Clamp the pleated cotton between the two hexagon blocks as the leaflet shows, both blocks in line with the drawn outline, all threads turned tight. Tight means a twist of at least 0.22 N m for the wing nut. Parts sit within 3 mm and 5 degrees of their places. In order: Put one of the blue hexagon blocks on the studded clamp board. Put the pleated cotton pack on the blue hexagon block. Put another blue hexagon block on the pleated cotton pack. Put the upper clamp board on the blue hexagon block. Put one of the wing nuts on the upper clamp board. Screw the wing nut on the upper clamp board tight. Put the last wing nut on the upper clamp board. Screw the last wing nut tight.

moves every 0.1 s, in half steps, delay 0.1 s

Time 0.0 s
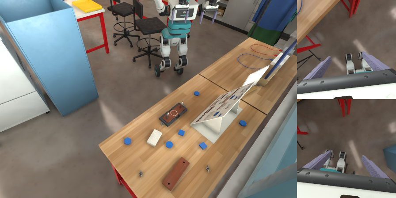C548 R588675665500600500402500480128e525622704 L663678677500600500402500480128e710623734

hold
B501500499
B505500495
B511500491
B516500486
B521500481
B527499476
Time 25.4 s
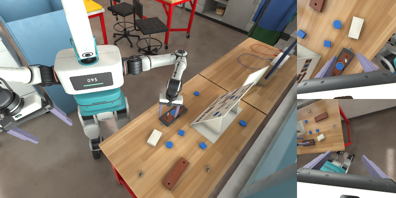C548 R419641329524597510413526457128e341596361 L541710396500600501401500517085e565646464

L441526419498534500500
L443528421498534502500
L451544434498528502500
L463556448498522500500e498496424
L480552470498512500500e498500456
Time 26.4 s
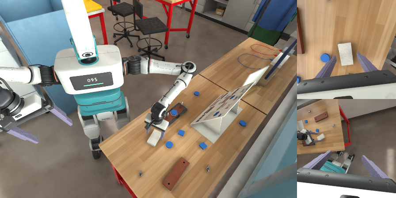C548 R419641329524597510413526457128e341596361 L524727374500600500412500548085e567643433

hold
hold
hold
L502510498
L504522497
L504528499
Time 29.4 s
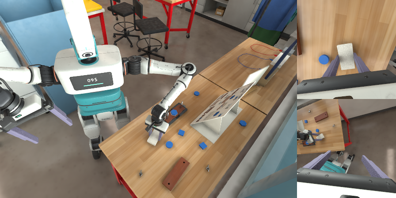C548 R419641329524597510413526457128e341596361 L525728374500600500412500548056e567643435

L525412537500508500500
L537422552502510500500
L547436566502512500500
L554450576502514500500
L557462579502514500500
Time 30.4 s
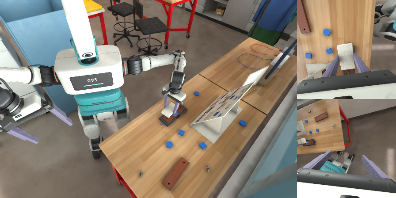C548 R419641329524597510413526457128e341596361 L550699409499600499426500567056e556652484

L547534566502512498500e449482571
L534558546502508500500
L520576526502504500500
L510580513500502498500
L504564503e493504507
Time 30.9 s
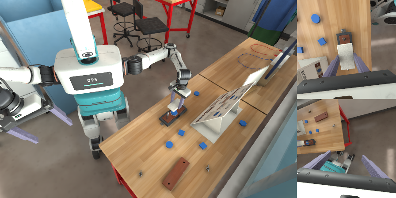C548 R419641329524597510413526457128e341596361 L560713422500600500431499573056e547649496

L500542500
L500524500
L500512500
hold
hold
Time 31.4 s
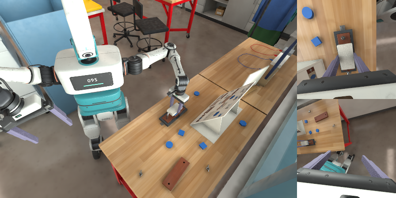C548 R419641329524597510413526457128e342596361 L560722422501600500431501573056e547650496

hold
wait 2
L500512500
L502524498
L502524498
L500516500
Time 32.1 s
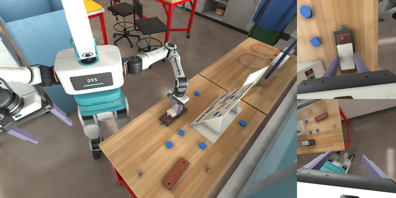C548 R419641329524597510413526457128e342596361 L560726422500600500432500573056e547649495

L500508502
L500504502500500500515
hold
hold
hold
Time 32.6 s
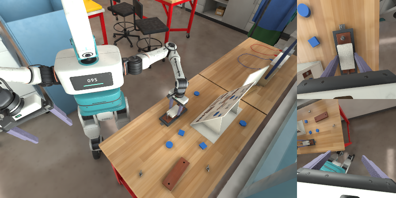C548 R419641329524597510413526457128e342596361 L560727422500600500432500573071e547649496

hold
hold
L500478500
L500452500
L500424500e498508500
L504404503e498510502
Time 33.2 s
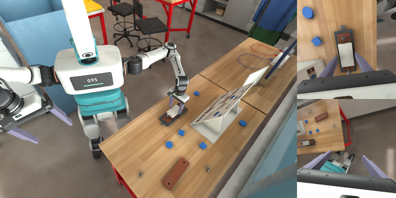C548 R419641329524597510413526457128e342596361 L560717422501600500431501573071e547650496

L516400518e495494507
L530406532e492464513
Re502506500 L542420547e481448521
L554430557e473442524
L563438564e469432522
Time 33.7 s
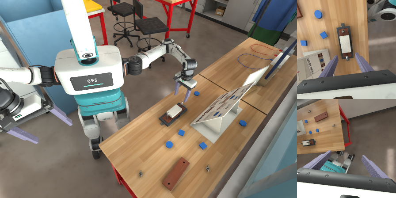C548 R419641329524597510413526457128e342596361 L570693432500600500432501573071e542641501

L565442568e472440516
L565442568e477450509
L565442566e486460502
L565442566e494466497
L563444566e497458490
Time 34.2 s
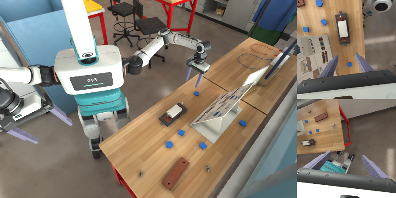C548 R419641329524597510413526457128e341596361 L588677450500600499432500573071e537628503

L563444566e500456486
L563444566e501450480
L563444566e511458474
L561446563e518460467
L549458550e514464468
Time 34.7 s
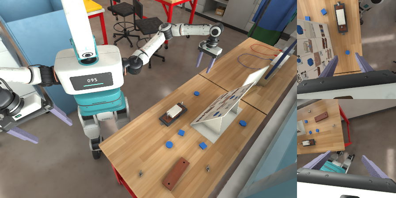C548 R419641329524597510413526457128e341596361 L605662467500600499432500573071e539616496

L533472534e511476476
L516486516e507490489
L507498505
L502502502
hold
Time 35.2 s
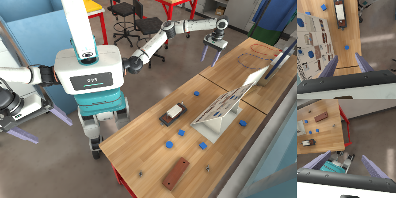C548 R419641329524597510413526457128e341596361 L609658472500600500432500573071e541613493

hold
B499500496
B498500490
B497500483
B495500476
R498500500 L500500498 B494500469
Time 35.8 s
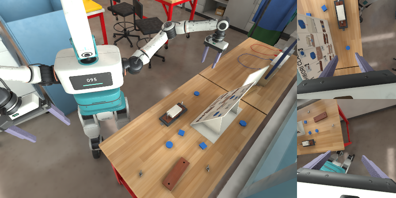C548 R415641330524597509412526460128e337596366 L610658466500600500434500575071e543613489

B493500463
L500500498 B492501457
B490501451
B489500445
L500498500 B489500440
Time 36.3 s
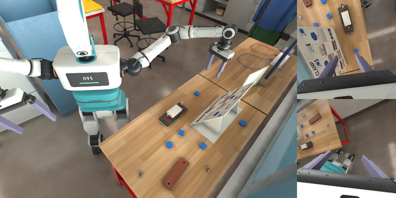C548 R397641338526597505407526475128e325596388 L611658441500600500447500585071e549613473

R498500500 B488501435
L500500498 B487501431
B486501427
L500500500 B486501423
R498500500 B485501421
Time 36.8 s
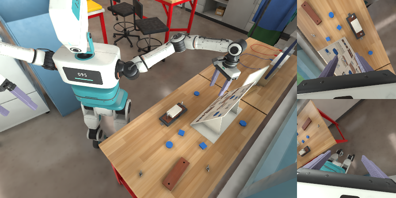C548 R370641357526597498403526500128e314596424 L604658401500600500471500596071e552613447

B485501419
B484501418
L500500500 B484501416
B484501416
B484502416
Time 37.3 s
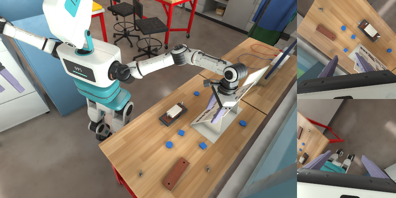C548 R346641388524596490408526530128e314596469 L583658357500600500502500600071e548613417

B485502417
B485501419
B485501421
B485501423
B486501426
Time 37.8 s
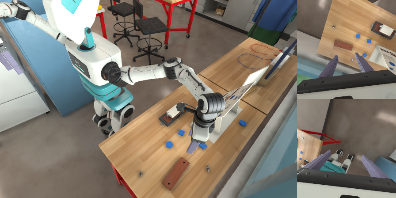C548 R334641424520596483422526556128e328596511 L549658322500600500532500595071e534613390

B487501430
B488501434
B489500439
B490500444
L502500502 B490501450
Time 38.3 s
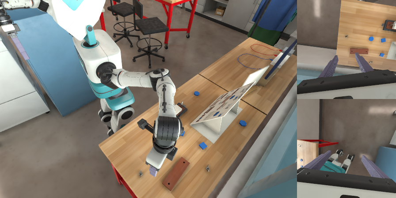C548 R332641457515596478440526575128e347596540 L512658301500600500557500582071e518613373

B491501456
R502500498 B493500462
B494500468
B495500474
L502500500 B497500481
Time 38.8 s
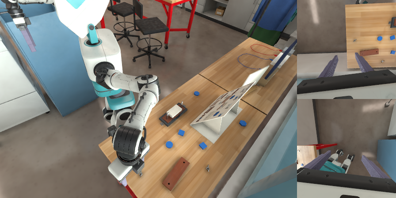C548 R335641474512597476451526583128e361596554 L491658295500600500568500574071e508613365

B498500489
R500500498 L502500500
R500500498 B495500503
B487500510
B477500517
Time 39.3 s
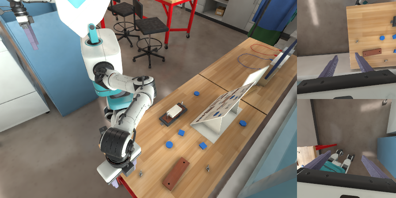C548 R336641476511597476452526584128e364596555 L491658295500600500568500573071e510613365

B469499525
R504498499 L504500501 B461499531
L502500502 B453498537
L504500501 B446498542
B441498546
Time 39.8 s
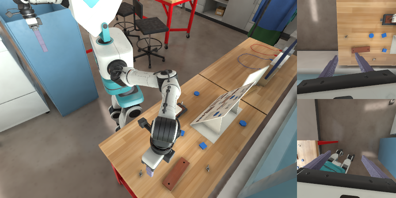C548 R359641470514597478441526577128e375596552 L536658311500600500559500581071e544613382

B437497550
R500500500 B434496552
R500500500 B432496554
B431497555
B431497554
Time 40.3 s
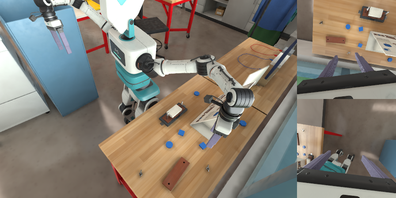C548 R391641467518597481429526565128e394596551 L593658342500600500543500590071e593613418

L500500500 B433497552
B437497550
B441497547
B446498543
B452498538
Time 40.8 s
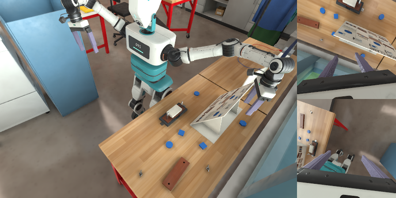C548 R425641470521597485418526550128e412596553 L648658386500600499525501597071e632613459

B460499532
B468499526
R496502499 L496500497 B476500519
B485500512
R498500500 L497500496
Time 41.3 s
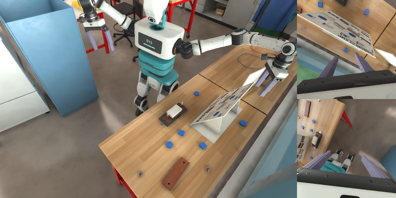C548 R442641475522597487413526542128e420596556 L673658414500600499515501599071e647613482

hold
hold
hold
hold
hold
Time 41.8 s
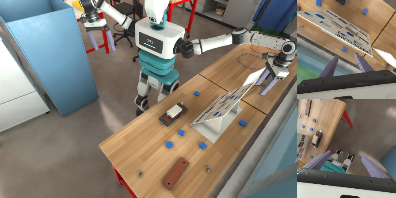C548 R443641475523597487413526541128e420596556 L673658414500600500515500599071e647613481

hold
hold
Le490478503
Le478454505
Le472446502
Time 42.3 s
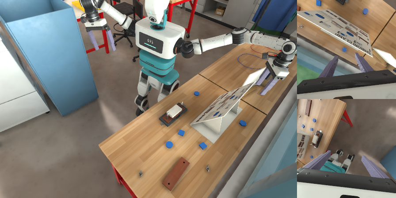C548 R443641475523597487413526541128e420596556 L673658414500600500515500599071e645608482

Le469448498
L500500500e467450492
Le464454489
Le464456485
Le465460482
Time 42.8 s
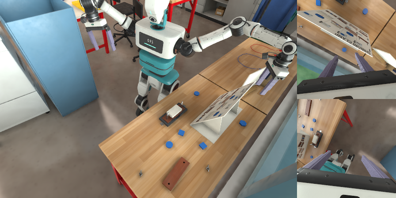C548 R443641475523597487413526541128e420596556 L673658414500600500515500599071e636595480

hold
hold
hold
L513510490
L523524479500498500500e523534477
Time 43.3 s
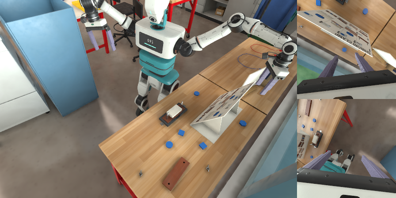C548 R443641475523597487413526541128e420596556 L673658414500600500515500599071e634593477

L536546469502496500500e536556467
L544564464500496500500
L536582469500496500500
L523590479
L513594490
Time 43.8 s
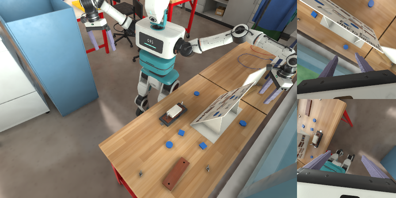C548 R443641475523597487413526541128e420596556 L683677406499600500512500599071e642608468

L504596497e514526500
L500598500e510522501
L500598502e512528496
L498598500e511532492
L500596500e509532489
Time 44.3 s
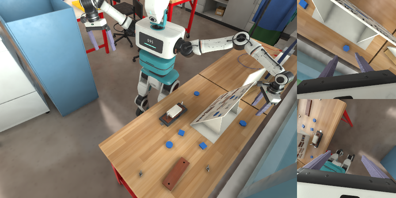C548 R443641475523597487413526541128e420596556 L683701406500600500512500599071e645616467

L500594502
L500590500
L498568500
L500542500
L500520502
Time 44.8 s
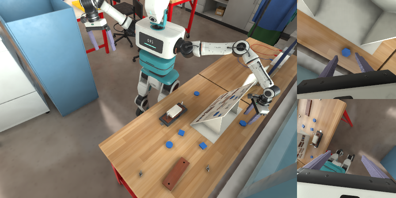C548 R443641475523597487413526541128e420596556 L683724406500600500512500599071e647625463

L500508500
L500502500
hold
hold
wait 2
L500516500
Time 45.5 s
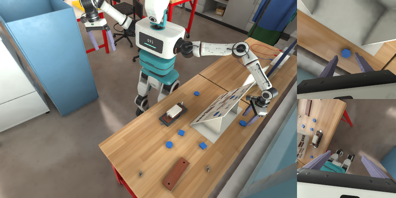C548 R443641475523597487413526541128e420596556 L683725406500600500512500599071e647625463

L498532498
L497538496
L500536498
L500528500
L500520500
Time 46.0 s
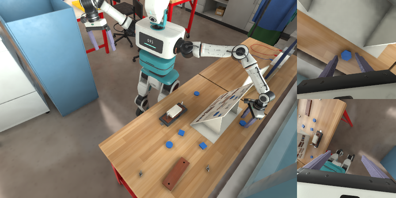C548 R443641475523597487413526541128e420596556 L683734405500600500512500599071e647630460

L500510500
hold
hold
L500500500500500500460
L500500500500500500460
L500500500500500500460
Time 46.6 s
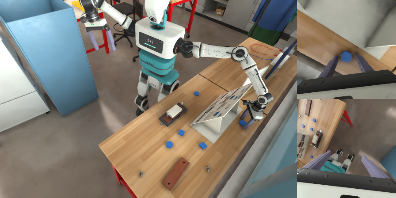C548 R443641475523597487413526541128e420596556 L683735405500600500512500599071e647631460

hold
L500500500500500500460
L500500500500500500490
L500500500500500500490
L500500500500500500490
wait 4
L500478500
L500452500
